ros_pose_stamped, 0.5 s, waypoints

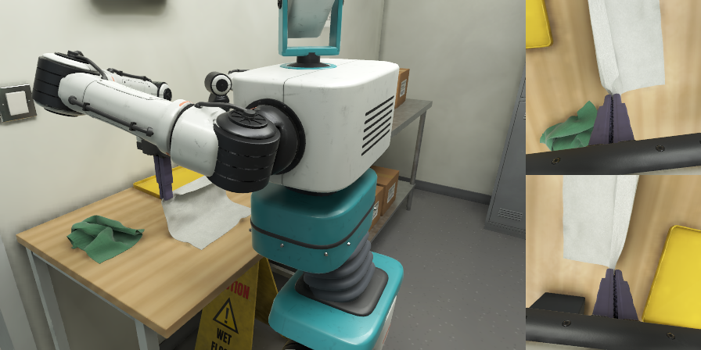R 448 -206 112, 1 0 -100, 100 -5 1, 2. L 456 16 116, 1 0 -100, -100 5 -1, 2. Base. Camera -230 632 536, 49 -78 -38, -85 -53 -1
right_pose: {position: {x: 0.4476, y: -0.2060, z: 0.1125}, orientation: {x: 0.724, y: 0.689, z: 0.005, w: 0.002}}
right_gripper: {position: 0.0023}
left_pose: {position: {x: 0.4565, y: 0.0164, z: 0.1159}, orientation: {x: -0.688, y: 0.726, z: -0.002, w: 0.002}}
left_gripper: {position: 0.0024}
base: {forward: 0.0000, left: 0.0000, turn_left: 0.000}

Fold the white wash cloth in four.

right_pose: {position: {x: 0.3990, y: -0.2026, z: 0.0936}, orientation: {x: 0.725, y: 0.689, z: 0.003, w: 0.001}}
right_gripper: {position: 0.0013}
left_pose: {position: {x: 0.4068, y: 0.0201, z: 0.0953}, orientation: {x: -0.688, y: 0.725, z: 0.001, w: 0.001}}
left_gripper: {position: 0.0020}
base: {forward: 0.0000, left: -0.0001, turn_left: 0.000}
